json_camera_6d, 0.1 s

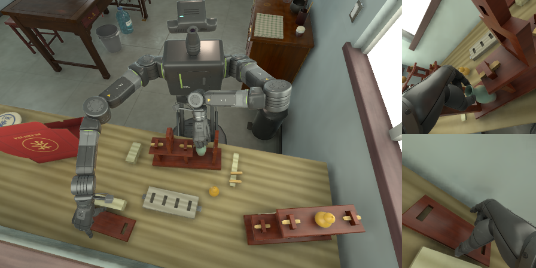R -439 375 817, 0 52 86, -27 83 -50, 67, tips 15 -10 124, 15 101 125, 6 43 74, -9 40 66, -22 39 60. L 0 43 910, 18 51 84, 7 -86 51, 6, tips 15 -32 124, 16 -63 125, 7 -44 70, -10 -40 62, -21 -40 56. Base. Camera 947, -1 -51 -86
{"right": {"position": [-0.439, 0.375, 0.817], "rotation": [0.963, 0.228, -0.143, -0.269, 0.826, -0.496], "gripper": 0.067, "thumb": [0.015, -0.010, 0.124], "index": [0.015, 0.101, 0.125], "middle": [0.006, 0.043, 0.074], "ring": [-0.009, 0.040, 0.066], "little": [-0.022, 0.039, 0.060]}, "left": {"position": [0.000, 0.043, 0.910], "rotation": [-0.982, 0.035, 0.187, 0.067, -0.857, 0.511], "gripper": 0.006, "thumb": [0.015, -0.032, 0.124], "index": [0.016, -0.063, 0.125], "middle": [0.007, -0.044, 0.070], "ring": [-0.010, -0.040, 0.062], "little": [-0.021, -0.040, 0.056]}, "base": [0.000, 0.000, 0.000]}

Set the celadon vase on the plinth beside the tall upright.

{"right": {"position": [-0.439, 0.375, 0.817], "rotation": [0.963, 0.229, -0.142, -0.269, 0.826, -0.496], "gripper": 0.067, "thumb": [0.015, -0.011, 0.123], "index": [0.015, 0.104, 0.124], "middle": [0.006, 0.043, 0.075], "ring": [-0.010, 0.039, 0.065], "little": [-0.021, 0.038, 0.059]}, "left": {"position": [0.002, 0.052, 0.903], "rotation": [-0.982, 0.035, 0.187, 0.067, -0.857, 0.512], "gripper": 0.000, "thumb": [0.016, -0.042, 0.121], "index": [0.017, -0.054, 0.122], "middle": [0.007, -0.044, 0.067], "ring": [-0.010, -0.040, 0.059], "little": [-0.020, -0.040, 0.054]}, "base": [0.000, 0.000, 0.000]}
